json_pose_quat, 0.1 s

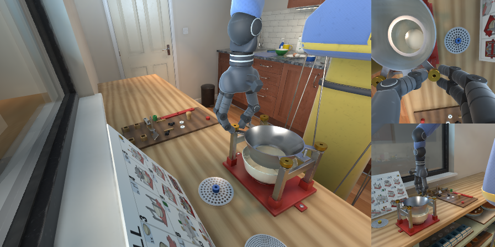R 657 -67 176, 0 0 -100, 95 -32 0, 19, tips 0 -22 177, 15 19 178, -15 19 178. Base. Camera 1030 261 455, -44 -75 -49, -84 54 -6
{"arm": {"position": [0.657, -0.067, 0.176], "rotation": [0.002, 0.813, 0.583, 0.001], "gripper": 0.019, "thumb": [0.000, -0.022, 0.177], "index": [0.015, 0.019, 0.178], "middle": [-0.015, 0.019, 0.178]}, "base": [0.000, 0.000, 0.000]}

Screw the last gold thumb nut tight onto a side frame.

{"arm": {"position": [0.657, -0.066, 0.176], "rotation": [0.001, 0.856, 0.517, 0.001], "gripper": 0.001, "thumb": [0.000, -0.009, 0.172], "index": [0.015, 0.013, 0.175], "middle": [-0.015, 0.013, 0.175]}}
